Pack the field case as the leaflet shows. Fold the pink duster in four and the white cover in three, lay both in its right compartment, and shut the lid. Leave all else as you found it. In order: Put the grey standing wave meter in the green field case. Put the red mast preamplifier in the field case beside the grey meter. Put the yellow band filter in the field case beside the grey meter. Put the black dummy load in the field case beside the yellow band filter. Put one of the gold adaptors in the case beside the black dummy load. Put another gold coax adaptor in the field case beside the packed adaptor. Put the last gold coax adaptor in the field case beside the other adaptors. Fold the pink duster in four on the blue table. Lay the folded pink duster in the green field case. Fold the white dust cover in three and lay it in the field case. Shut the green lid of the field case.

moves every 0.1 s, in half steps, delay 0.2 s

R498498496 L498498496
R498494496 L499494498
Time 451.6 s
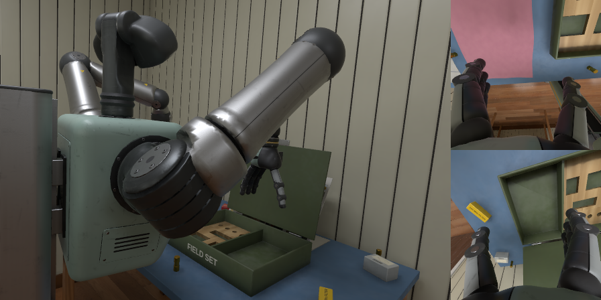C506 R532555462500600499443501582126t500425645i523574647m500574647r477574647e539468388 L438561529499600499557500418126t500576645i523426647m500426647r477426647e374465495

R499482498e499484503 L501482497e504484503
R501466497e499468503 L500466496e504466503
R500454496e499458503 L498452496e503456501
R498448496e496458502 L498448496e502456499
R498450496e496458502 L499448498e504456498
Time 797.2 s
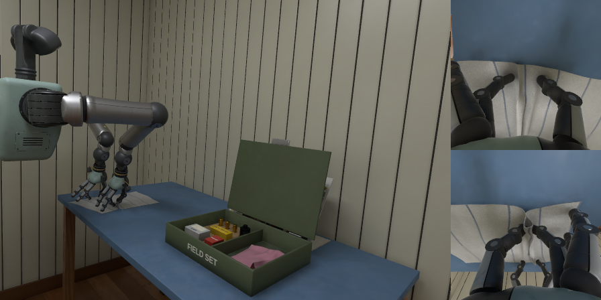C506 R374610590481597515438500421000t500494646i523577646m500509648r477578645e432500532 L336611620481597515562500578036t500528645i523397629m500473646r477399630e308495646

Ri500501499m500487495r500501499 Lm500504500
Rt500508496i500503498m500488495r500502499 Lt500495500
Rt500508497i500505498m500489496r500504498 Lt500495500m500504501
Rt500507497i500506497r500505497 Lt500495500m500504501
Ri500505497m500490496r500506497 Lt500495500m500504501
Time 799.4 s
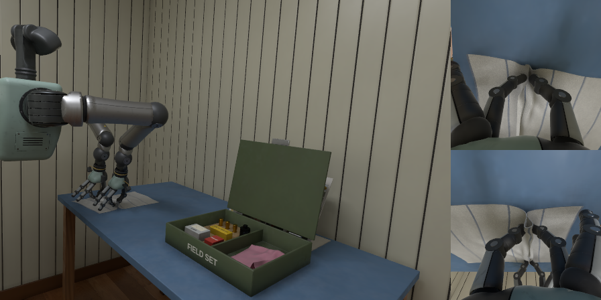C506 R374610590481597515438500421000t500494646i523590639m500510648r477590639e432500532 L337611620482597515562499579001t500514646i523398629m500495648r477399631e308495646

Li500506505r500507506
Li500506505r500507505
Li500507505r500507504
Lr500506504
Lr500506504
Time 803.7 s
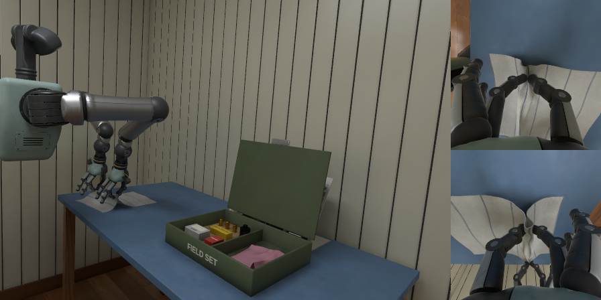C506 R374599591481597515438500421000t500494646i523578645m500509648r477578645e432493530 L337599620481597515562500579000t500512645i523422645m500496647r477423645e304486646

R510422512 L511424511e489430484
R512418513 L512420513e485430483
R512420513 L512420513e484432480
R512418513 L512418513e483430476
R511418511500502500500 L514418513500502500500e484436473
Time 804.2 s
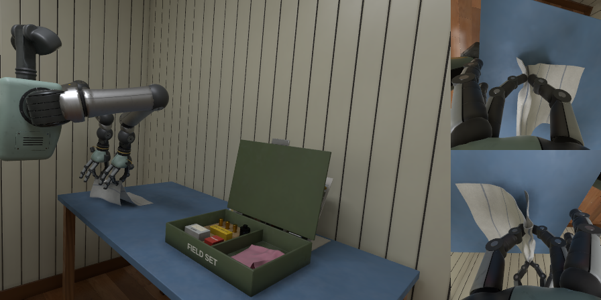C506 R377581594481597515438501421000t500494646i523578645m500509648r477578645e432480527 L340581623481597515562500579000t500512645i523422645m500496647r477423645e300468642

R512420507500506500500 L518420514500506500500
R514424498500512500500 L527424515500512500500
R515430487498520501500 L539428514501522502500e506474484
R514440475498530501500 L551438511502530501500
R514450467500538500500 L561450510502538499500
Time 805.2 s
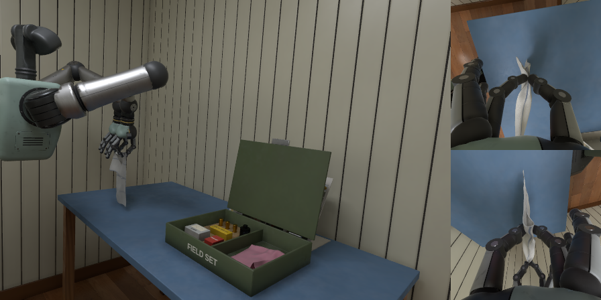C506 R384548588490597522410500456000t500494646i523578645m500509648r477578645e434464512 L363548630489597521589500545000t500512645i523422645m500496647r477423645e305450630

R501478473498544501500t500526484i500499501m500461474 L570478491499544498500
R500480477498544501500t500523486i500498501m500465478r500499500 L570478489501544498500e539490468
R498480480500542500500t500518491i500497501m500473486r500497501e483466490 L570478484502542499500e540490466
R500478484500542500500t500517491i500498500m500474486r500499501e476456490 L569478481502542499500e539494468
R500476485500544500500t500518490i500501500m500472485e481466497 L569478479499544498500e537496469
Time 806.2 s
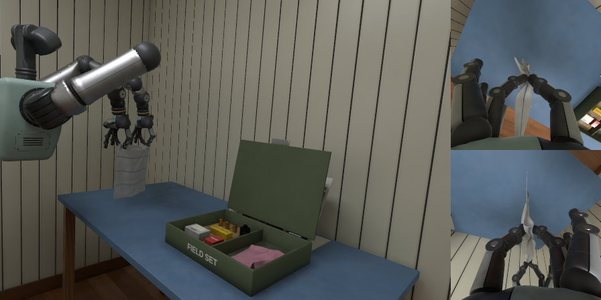C506 R386537578509597522407500536000t500494646i523578646m500509648r477577646e425447507 L403537623508597522593500464000t500513646i523422645m500496647r477423645e326446613

R507478502500542500500e473474508 L563478464500542500500
R505482505500536500500e477482508 L555480468499538498500
R504486505500528500500e474478503 L540484474499528498500
R501490504500518500500e477480500 L522490483499518498500
R498494501500508500500 L508494492
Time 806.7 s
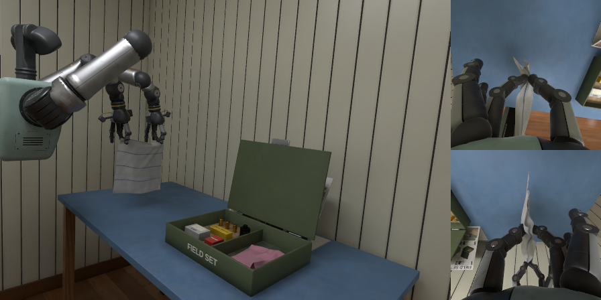C506 R388532579516597518426500567000t500494646i523578646m500509648r477577645e417440508 L421532614516597517574500432000t500513646i523422645m500496646r477423645e334447603

hold
R498498499
hold
hold
hold
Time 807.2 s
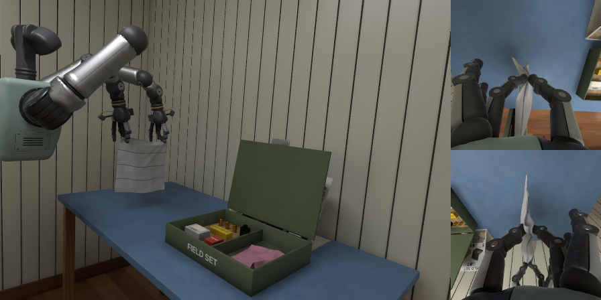C506 R389531579517597517430500571000t500494646i523578646m500509648r477578645e415438508 L423531612517597516570500428000t500513646i523422645m500496646r477423645e334447602

R496498499 L494498500
hold
R496500501
hold
hold
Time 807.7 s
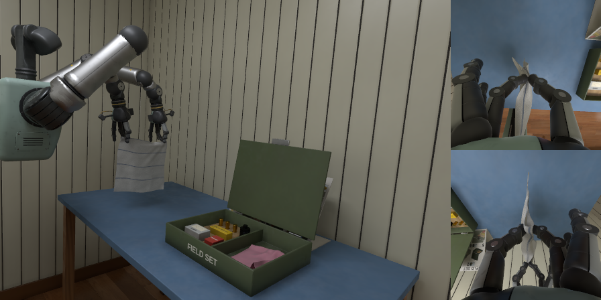C506 R389531579517597517430500571000t500494646i523578646m500509648r477578645e415438508 L423531612517597516570499429000t500513646i523422645m500496646r477423645e334446603

R498498499
hold
hold
hold
hold
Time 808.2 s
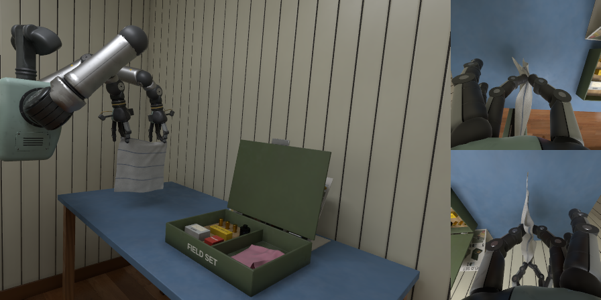C506 R389531579517597517430500571000t500494646i523578646m500509648r477578645e415438508 L423531612517597516570499429000t500513646i523422645m500496646r477423645e334446603

hold
hold
hold
hold
hold
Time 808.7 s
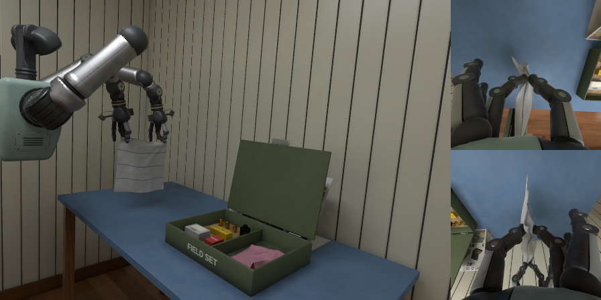C506 R389531579517597517430500571000t500494646i523578646m500509648r477578645e415438508 L423531612517597516570500429000t500513646i523422645m500496646r477423645e334446603

hold
B500497500
B500491500
B501485500
B501479499
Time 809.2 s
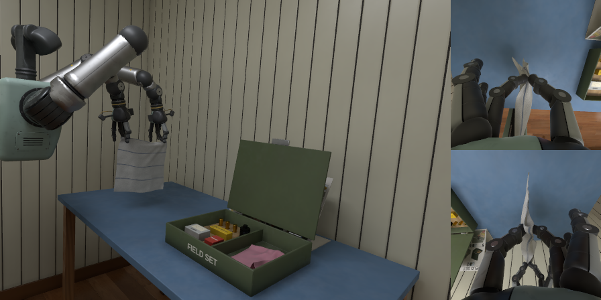C506 R389531579517597516430500571000t500494646i523578646m500509648r477578645e416438507 L423531612517597516570499429000t500513646i523422645m500496646r477423645e335446602

B501473499
B501468500
B501463500
B501459499
B501454499
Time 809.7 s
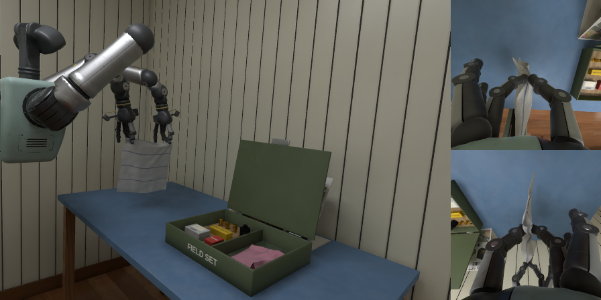C506 R399531570517597516430500571000t500494646i523578646m500509648r477578645e428438496 L433531603517597516570499428000t500513646i523422645m500496646r477423645e346446591

B502450499
B502445499
B502442499
B502438499
B502436499
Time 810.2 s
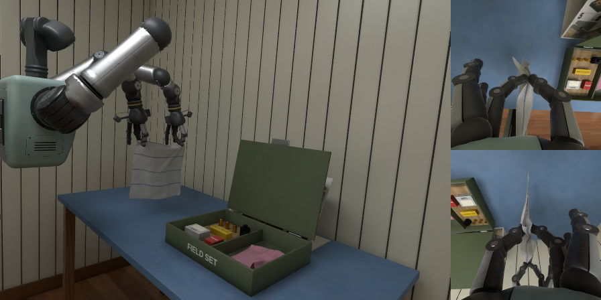C506 R419531551517597516430500572000t500494646i523578646m500509648r477578645e448438476 L453531584518597516570499428000t500513646i523422645m500496646r477423645e367447572

B502433499
L498498499 B502431499
B502430498
B503429498
B503429499
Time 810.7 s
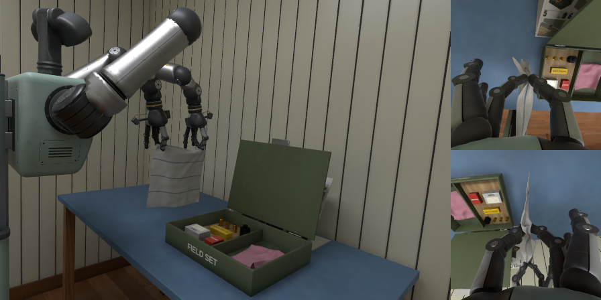C506 R445531526517597516431500572000t500494646i523578646m500509648r477578645e474438451 L480531558518597516569499428000t500513646i523422645m500496646r477423645e394446546

B502429499
B502429499
B502430499
B502431498
B502434498
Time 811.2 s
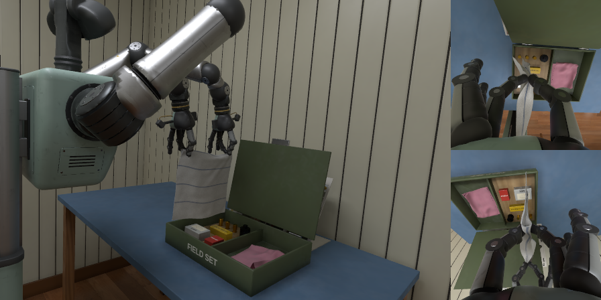C506 R474531498517597516431500572000t500494646i523578646m500509648r477578645e502438423 L508531531518597516569500428000t500513646i523422645m500496646r477423645e422446520

B503436499
B502440499
B502441499
B502445499
B502450499
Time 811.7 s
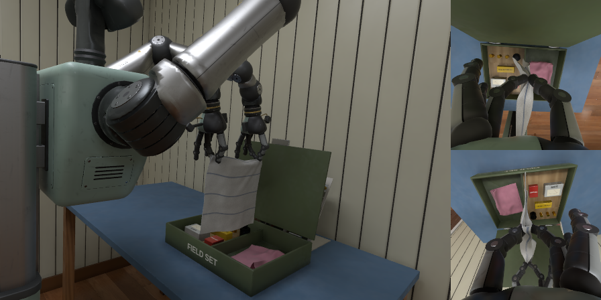C506 R500531473518597516431500573000t500494646i523578646m500509648r477578645e527438399 L534531506518597516569500427000t500513646i523422645m500496646r477423645e448447496

B501454499
B501460499
B501464500
B501470500
B501474500
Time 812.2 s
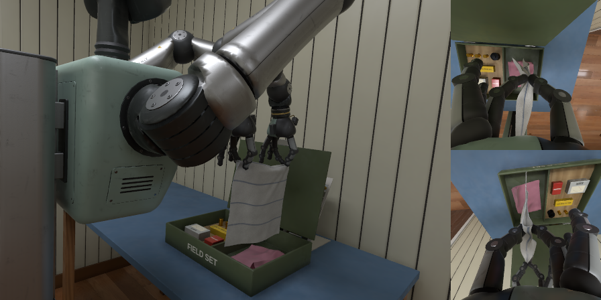C506 R518531455517597516432500573000t500494646i523578646m500509648r477578645e544438382 L553531487518597516568500427000t500513646i523422645m500496646r477423645e465446479

B501480499
B501486499
B500492500
hold
hold
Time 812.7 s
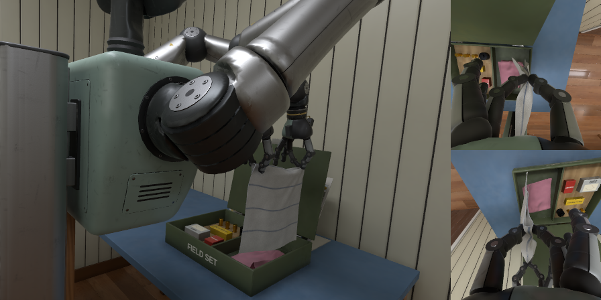C506 R527531447517597516432500573000t500494646i523578646m500509648r477578645e551438375 L561531479518597516568500427000t500513646i523422645m500496646r477423645e472446472

hold
hold
hold
hold
hold
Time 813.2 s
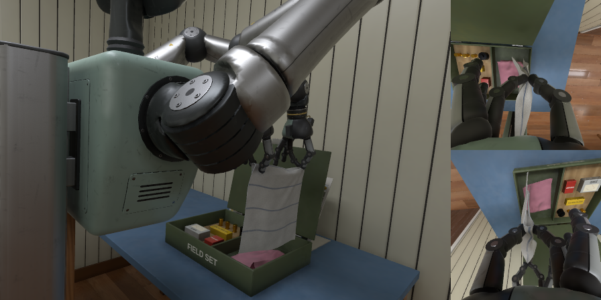C506 R526531447518597516432500573000t500494646i523578646m500509648r477578645e551438375 L561531480518597516568499427000t500513646i523422645m500496646r477423645e472447472

hold
hold
hold
hold
hold
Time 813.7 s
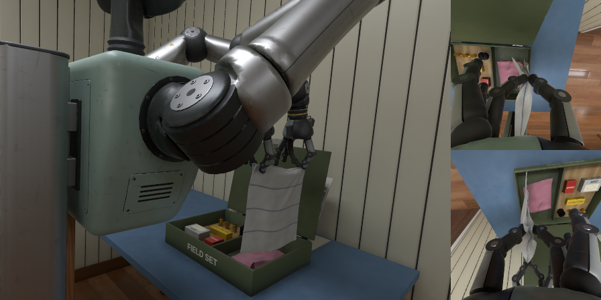C506 R526531447518597516432500573000t500494646i523578646m500509648r477578645e551438375 L561531479518597516568500427000t500513646i523422645m500496646r477423645e472447472

hold
hold
hold
hold
hold
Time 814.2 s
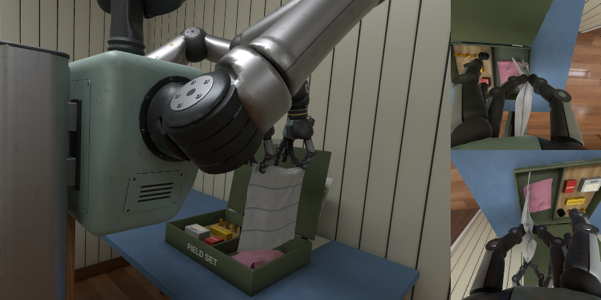C506 R526531447518597516432500573000t500494646i523578646m500509648r477578645e551438375 L561531479518597516568500427000t500513646i523422645m500496646r477423645e472447472

hold
hold
hold
hold
hold
